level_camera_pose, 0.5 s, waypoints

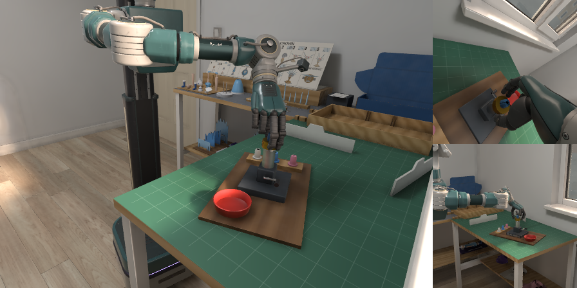R 145 236 602, 2 100 2, 4 2 -100, 49, tips 15 15 124, 24 79 125, 6 79 125, -10 40 66, -21 40 59. Camera 1179, 1 39 92, 100 -4 0
R536559400502600502504502400049t500500500i500500500m500500500r500500500l500500500

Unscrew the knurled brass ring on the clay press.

R536559401500600502470502405021t500517498i499489499m500489499r500500497l501499499
